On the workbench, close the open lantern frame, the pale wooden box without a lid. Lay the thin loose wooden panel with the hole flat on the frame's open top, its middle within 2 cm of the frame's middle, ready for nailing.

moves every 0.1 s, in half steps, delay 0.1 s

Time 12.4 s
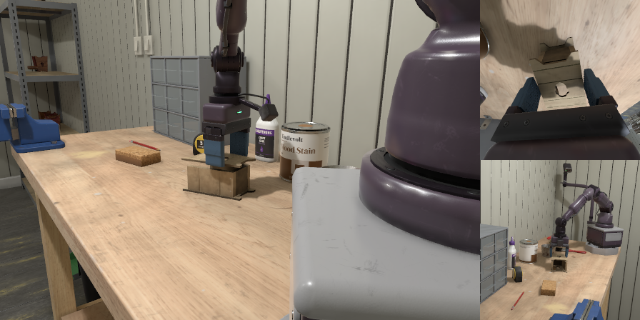C515 R492550426500600500449500414075e502460364

R500510500
R500506500
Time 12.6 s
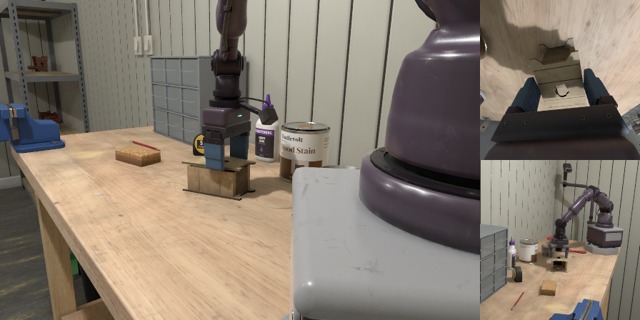C515 R492552426500600500449500414075e502462364

hold
hold
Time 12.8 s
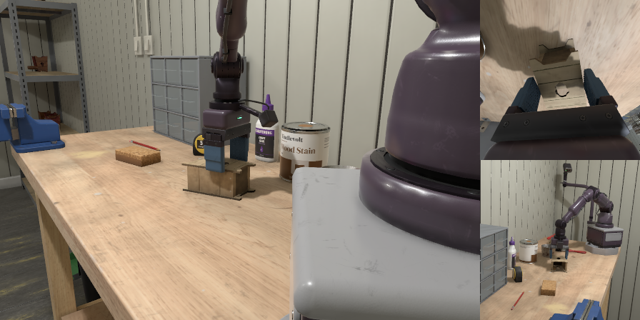C515 R492553426500600500449500414075e502462364

R500500500500500500519
hold
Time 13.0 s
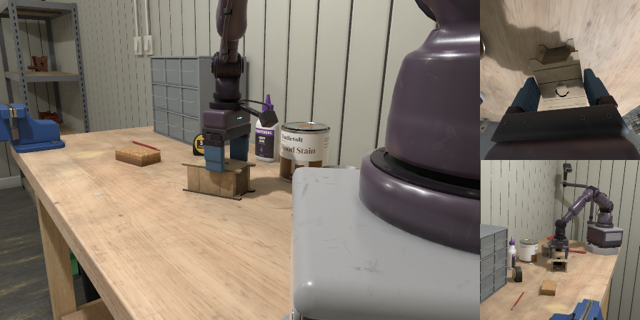C515 R492553426500600500449500414079e502462364

hold
hold
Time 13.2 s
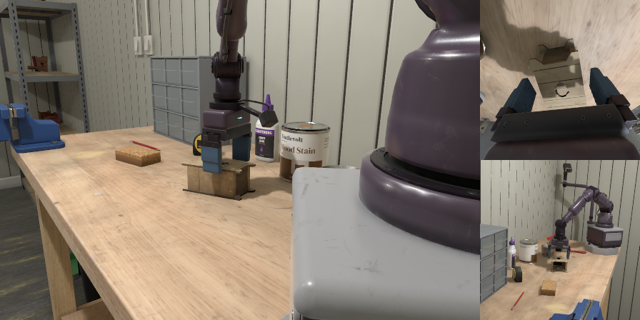C515 R492553426500600500449500414094e502462364

R500490500
R500468500
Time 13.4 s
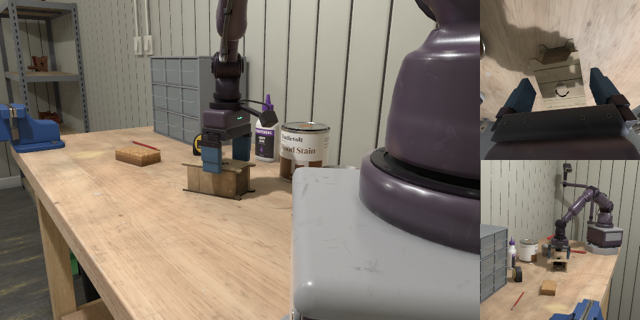C515 R492552426500600500449500414094e502461364

R500442500
R500420500
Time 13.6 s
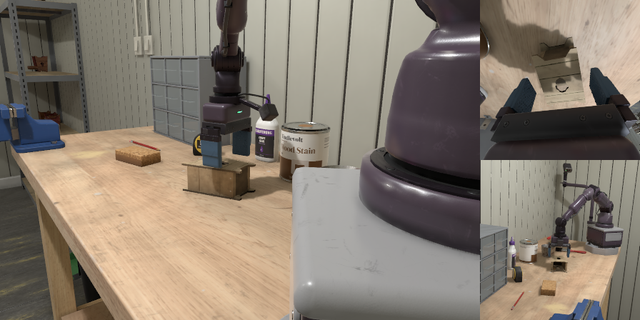C515 R492548426500600500449500414094e502460363

R500416500
R500426500
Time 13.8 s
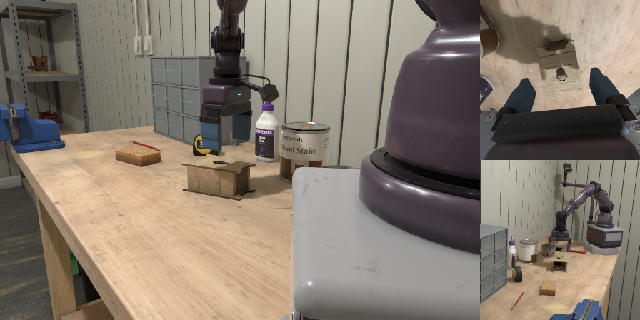C515 R492537426500600501449500414094e503453360

R500448500
R500476500
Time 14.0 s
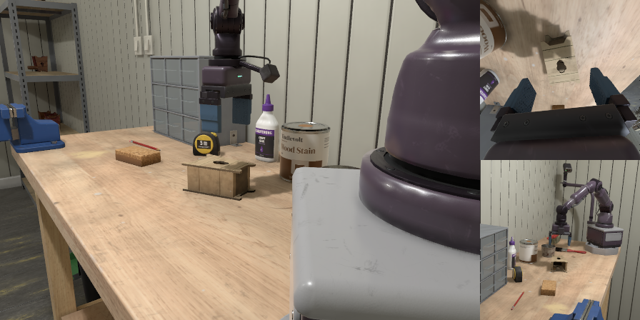C515 R492532426500600500449500414094e503451359

hold
hold
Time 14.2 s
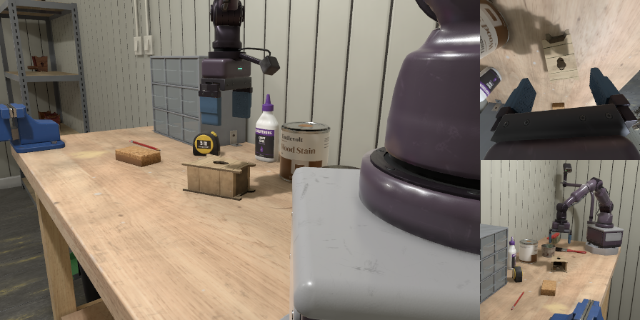C515 R492530426500600500449500414094e503449358

hold
R500500500
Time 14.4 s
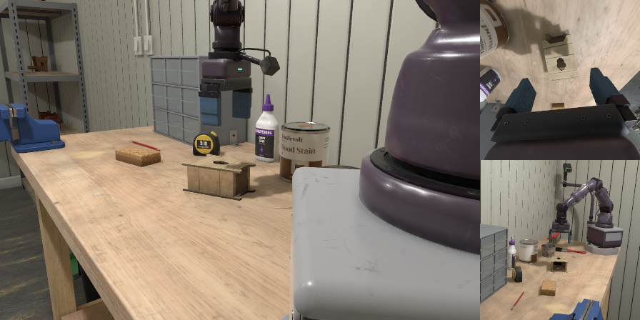C515 R492530426500600500449500414094e503449359

hold
hold
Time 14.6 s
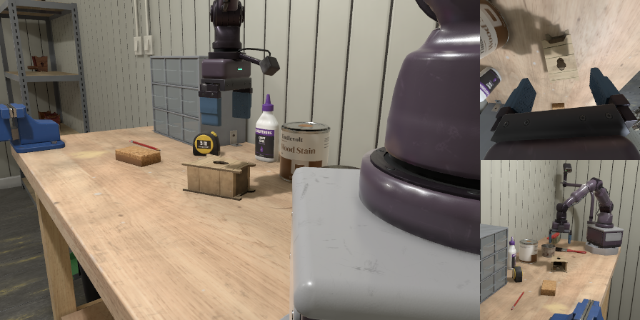C515 R492530426500600500449500414094e503449359

hold
hold
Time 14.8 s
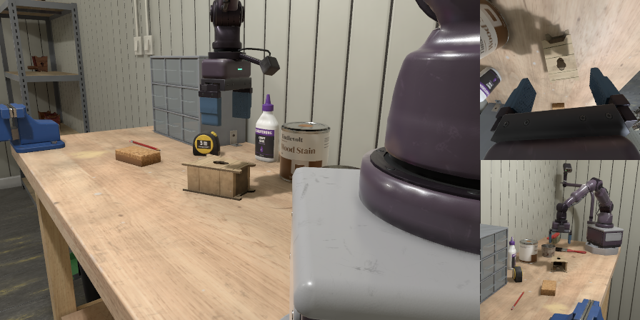C515 R492530426500600500449500414094e503449359

done
